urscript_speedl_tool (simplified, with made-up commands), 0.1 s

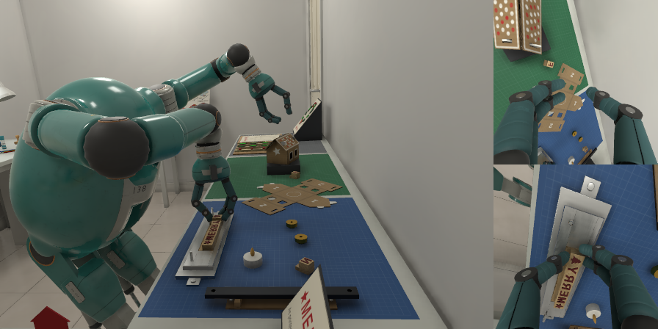R -96 339 798, 3 100 -1, 97 -2 26, 15, tips 0 -17 145, 12 13 146, -12 17 147. L 106 151 1145, 56 83 -10, 74 -54 -40, 32, tips 0 25 146, 12 -24 147, -12 -24 147. Base. Camera 379, -2 26 96, 100 6 0

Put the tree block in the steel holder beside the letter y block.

right: speedl(in_tool([-0.003, 0.004, 0.012, 0.04, 0.01, 0.00]), a=5)
right: rq_move(254)
right: set_thumb([0.000, 0.000, 0.000])
right: set_index([0.000, 0.000, 0.000])
right: set_middle([0.000, 0.000, 0.000])
left: speedl(in_tool([0.000, 0.000, 0.000, 0.00, 0.00, 0.00]), a=5)
left: rq_move(190)
left: set_thumb([0.000, 0.000, 0.000])
left: set_index([0.000, 0.000, 0.000])
left: set_middle([0.000, 0.000, 0.000])
set_base([0.000, 0.000, 0.00])
